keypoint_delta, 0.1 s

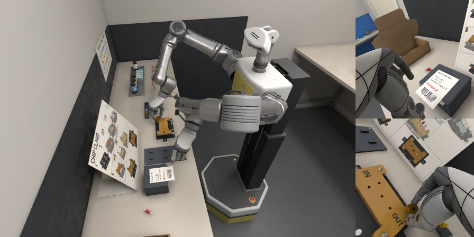R -148 836 929, 0 100 0, -84 0 -54, 10, tips 15 32 135, 17 70 135, 7 47 80, -11 43 71. L -31 729 541, -31 95 -7, 27 15 95, 34, tips 14 -16 125, 16 -86 127, 7 -47 80, -11 -43 71. Base. Camera 891, -2 67 74, 100 2 0

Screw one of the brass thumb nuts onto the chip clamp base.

R500500500498500494503500505t500503499i500499499m500500500r500500500 L500500500501501504499499496t500501500i500500500m500500500r500500500 B500500500
